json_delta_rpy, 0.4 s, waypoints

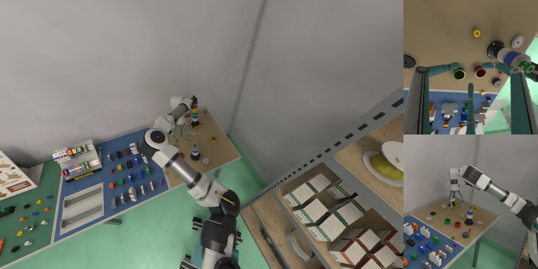R 434 -597 122, -6 24 -97, -44 87 24, 64, tips 0 -39 199, 33 19 199, -33 19 199. Base. Head -74 53. Camera 130 -81 948, 17 -57 -80, -96 -28 0

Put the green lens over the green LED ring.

{"arm": {"position": {"x": 62.7, "y": 40.0, "z": -62.7}, "rotation": {"roll": 3.6, "pitch": 4.7, "yaw": 0.5}, "thumb": {"thumb_x": 0.0, "thumb_y": -0.2, "thumb_z": 0.0}, "index": {"index_x": 0.2, "index_y": 0.2, "index_z": 0.0}, "middle": {"middle_x": -0.3, "middle_y": -0.2, "middle_z": 0.0}}, "base": {"forward": 0.1, "left": -0.2, "turn_left": 0.0}}
